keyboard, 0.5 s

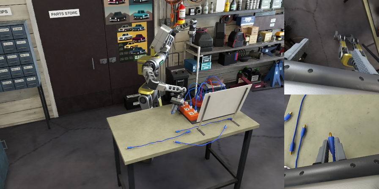R 234 1056 1733, -43 74 -51, -67 12 73, 15. L 512 630 2465, 0 100 0, -42 0 -91, 110. Base. Camera 1151, -2 45 89, 100 4 0

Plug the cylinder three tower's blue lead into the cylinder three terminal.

R> d1 r11 w5 i1 e1 l2 x15
